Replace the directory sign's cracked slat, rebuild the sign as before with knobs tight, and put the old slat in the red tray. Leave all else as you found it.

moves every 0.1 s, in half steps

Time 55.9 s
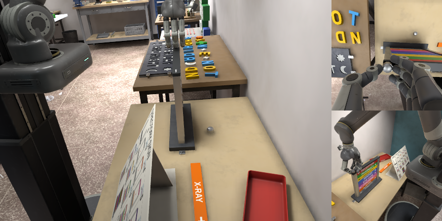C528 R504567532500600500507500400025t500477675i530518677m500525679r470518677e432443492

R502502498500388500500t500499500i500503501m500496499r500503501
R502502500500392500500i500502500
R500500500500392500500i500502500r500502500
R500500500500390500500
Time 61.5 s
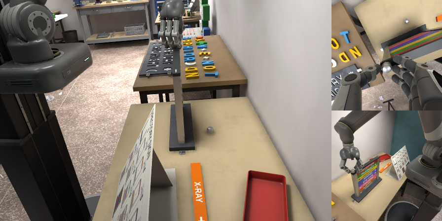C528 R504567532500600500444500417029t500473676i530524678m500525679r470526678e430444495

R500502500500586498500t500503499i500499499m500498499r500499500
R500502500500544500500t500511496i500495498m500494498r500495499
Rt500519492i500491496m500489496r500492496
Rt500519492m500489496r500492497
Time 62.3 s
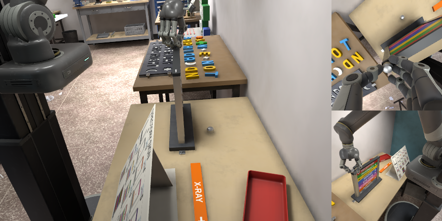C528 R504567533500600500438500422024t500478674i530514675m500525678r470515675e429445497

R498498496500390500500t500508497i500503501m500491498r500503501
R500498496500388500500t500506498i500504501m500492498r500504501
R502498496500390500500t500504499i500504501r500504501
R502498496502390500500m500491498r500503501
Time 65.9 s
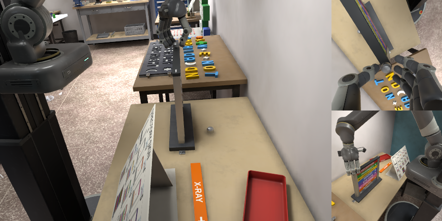C528 R504567532500600500422500563039t500468676i530529678m500530678r470529678e451445466

R500498500500604500500
R500498498500604500500
R500498500500604500500
R500498500500604500500
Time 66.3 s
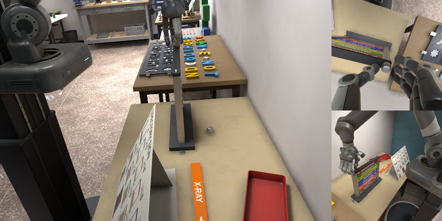C528 R504566532500600500492500600039t500468676i530529678m500530678r470529678e447444471

R500498500500602500500
R500498500500602500500
R500500500500602500500
R500500500500602500500
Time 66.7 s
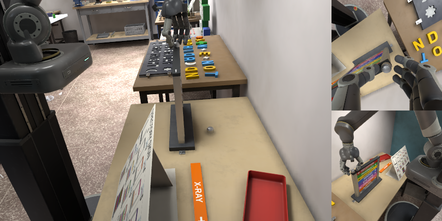C528 R504566532500600500565500576039t500468676i530529678m500530678r470529678e444443476

R500500500500602500500
R500500498500604500500
R500500498500604500500
R498500500500602500500
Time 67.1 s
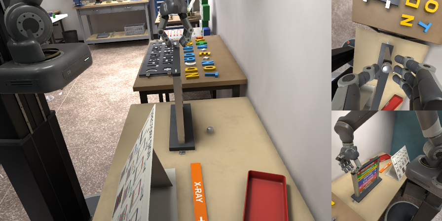C528 R504566532500600500600500506039t500468676i530529678m500530678r470529678e441442480

R500498500500602500500
R500498500500606498500
R500500500500608498500e478500528
R498500500500608500500
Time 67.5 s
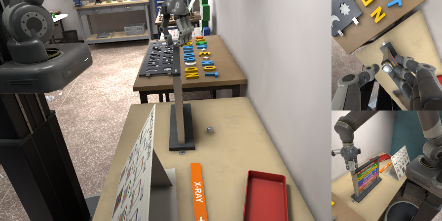C528 R504566532500600500572500431039t500468676i530529678m500530678r470529678e436442485

R498500500500606500500
R500502498500608500500
R500502498500608500500t500504500i500496500m500495500r500497500
R500502500500608500500t500505500m500494500r500496500
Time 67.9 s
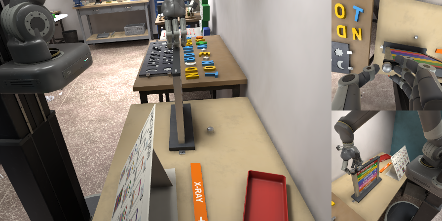C528 R504566532500600500497500400035t500469676i530528678m500528678r470528678e433443490

R500504500500608500500t500505500i500496500
R500504500498608500500t500505500i500496500m500496500r500496500
R500502500498600500500t500503499i500499500m500498499r500499500
R500500500500562500500t500513495i500494498m500493497r500495498
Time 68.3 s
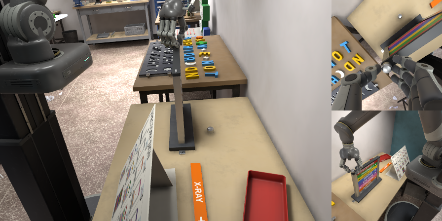C528 R504567532500600500429500430027t500474676i530524678m500525678r470524678e429444496

Rt500523490i500489496m500486495r500489496
Rt500526488i500487495m500484494r500487495
Ri500491497r500491497
R498500496500492500500t500521491i500495499m500481494r500495499
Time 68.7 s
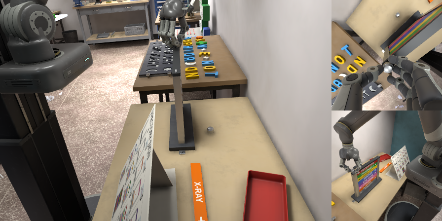C528 R504567533500600500427500432023t500480673i530512673m500526678r470512673e429445497

R496500494500454500500t500517494i500499501m500481495r500499501
R496500494500412500500t500514495i500501501m500482495r500501501
R498500494500392500500t500512496i500503501m500486496r500503501
R498500496500388500500t500508498i500504502m500488497r500505502
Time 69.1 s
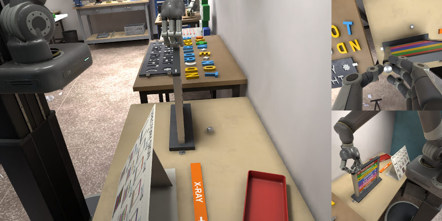C528 R504567533500600500483500402024t500479674i530513674m500526678r470513674e431444493

R500500496500388498500t500505498i500506502m500490497r500506502
R502500496500388498500t500503499i500505502m500491498r500505502
R502500496500390500500t500502499i500505501m500492498r500504501
R504500498500390500500t500502500m500491498r500503501
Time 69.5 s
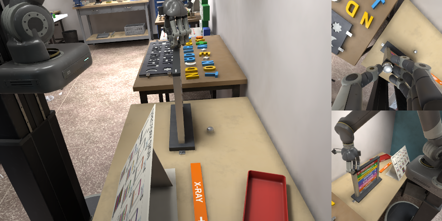C528 R503567532500600500562500421025t500477675i530518676m500525678r470519676e435442487

R504500500500390500500t500504499i500501500m500490497r500501500
R502500500500390500500t500509498i500498500m500489497r500499500
R500500500500390500500t500510497r500498500
R502500502500392500500
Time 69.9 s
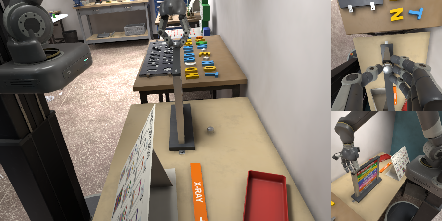C528 R503567532500600500600500493024t500477675i530518677m500524678r470518676e439442482

R502500502500394500500r500498500
R502500502500394500500t500505499i500501500m500491498r500501500
R502502502500394500500t500503499i500502500m500493498
R502502504500396500500t500501500i500503501m500494499r500503501
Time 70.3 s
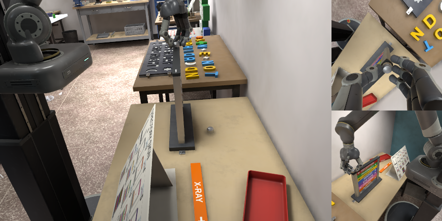C528 R504567532500600500574500568025t500476675i530518677m500524679r470518677e442443477

R500500504500396502500t500501500i500503501r500503501
R500502502500396502500t500503500
R500502502502396500500t500505499i500500501m500494498r500501500
R500502502502396500500
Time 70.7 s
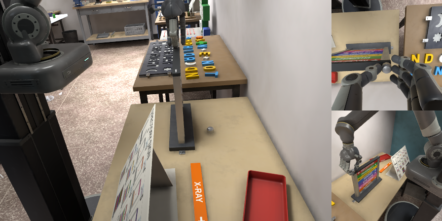C528 R504567532500600500503500600025t500475676i530520678m500523679r470521677e446443473

R500502502500396500500t500505499
R500502502500396500500t500504499i500501500m500496499
R498502502500396500500t500502499r500501500
R498502502500398500500
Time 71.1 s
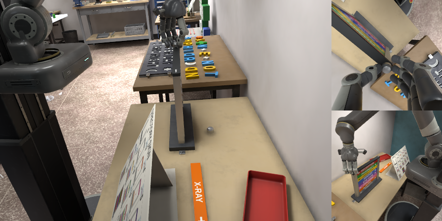C528 R504567532500600500431500572026t500474676i530521678m500523679r470521677e450445468

R500502502500398500500i500501500m500497499
R500502502500396500500t500504499m500496499
R498500502500408500500t500503499i500500499m500498499
R498500502500442500500t500501500i500499500m500499500
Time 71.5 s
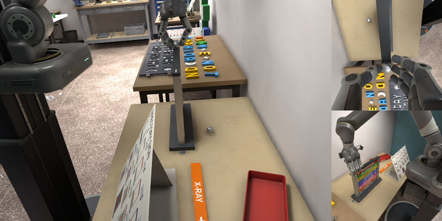C528 R504567532500600500401500515026t500474676i530521678m500523678r470521677e454447464

R500502502500472500500t500499500i500501500m500501500r500501500
Rt500497500i500503500m500503500r500503500
R498500500t500496500i500505500m500504500r500504500
Rt500494500i500508500m500506500r500506500
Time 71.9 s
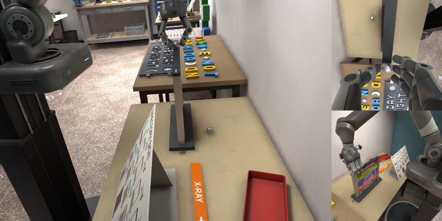C528 R504567532500600500400500502032t500471676i530524678m500526679r470524677e454447463

Rm500504500
Rt500498500r500504501
R502500500500516500500
R500498500500556500500
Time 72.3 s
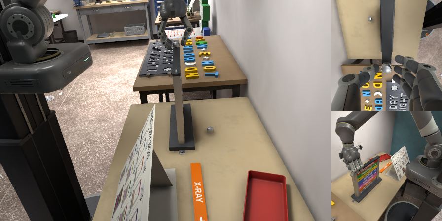C528 R504567532500600500401500513038t500468676i530529678m500530679r470529678e454447463

R500496500500590500500
R500496500500604500500
R500498500500604500500
R500498500500604500500
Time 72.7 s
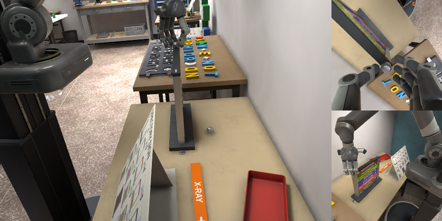C528 R504566532500600500439500579038t500468676i530530678m500530679r470529678e450445468

R500496500500602500500
R500498498500602500500
R500500498502604500500
R500500500502604500500
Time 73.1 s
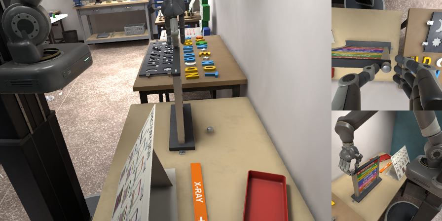C528 R504566532500600500515500599038t500468676i530530678m500530679r470529678e446443472

R498498500500602500500
R498500500500602500500
R500500500500604500500
R500500498500604500500
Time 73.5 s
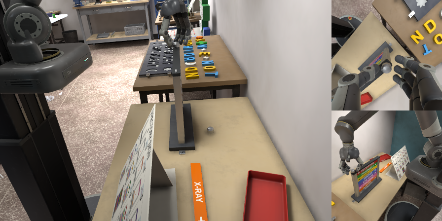C528 R504566532500600500581500558038t500468676i530530678m500530679r470529678e443442476

R500500498500602500500
R500500500500602500500
R500498500500602500500
R500498500500604500500
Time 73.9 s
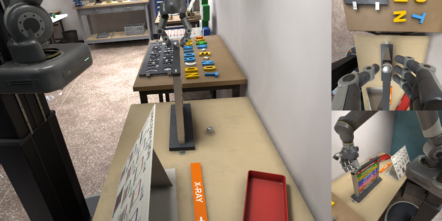C528 R504566532500600500599500483038t500468676i530530678m500530679r470529678e439442481

R500500500500604500500
R500500500500604500500e480500527
R500500500500606500500
R498500500500606500500
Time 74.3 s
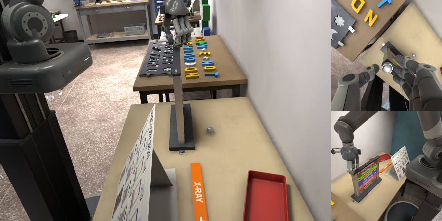C528 R504566532500600500555500417038t500468676i530530678m500530679r470529678e435442486

R500502498500608500500
R500502498500608500500t500506500i500496500m500494499r500495500
R500502500498608500500
R500504500498608500500i500496501m500494500r500495500
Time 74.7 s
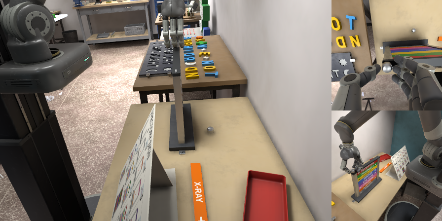C528 R504566532500600500475500403030t500472676i530527678m500525678r470525678e432443491

R500504500500608500500t500504500i500496500m500496500r500496500
R500502500500586500500t500503499i500499500m500499500r500499500
R500500500500544498500t500511496i500495498m500495498r500495498
Rt500520492i500491497m500490496r500491497
